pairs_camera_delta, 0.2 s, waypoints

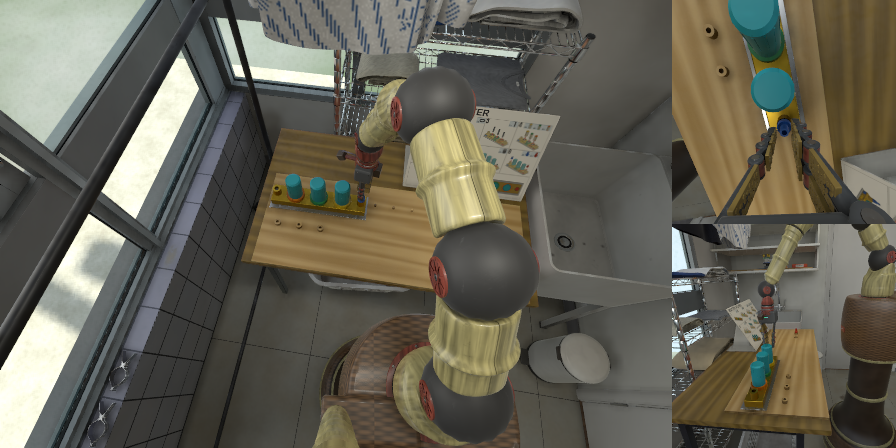R 91 -111 1103, -1 43 90, 32 -85 41, 23. Base. Camera 1070, 0 -44 -90

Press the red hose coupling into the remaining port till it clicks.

position x=+16 y=-3 z=-22 rotation rx=-0.1 ry=+0.0 rz=+0.0 grip=+5 | base forward=+0 left=+0 turn_left=+0.0
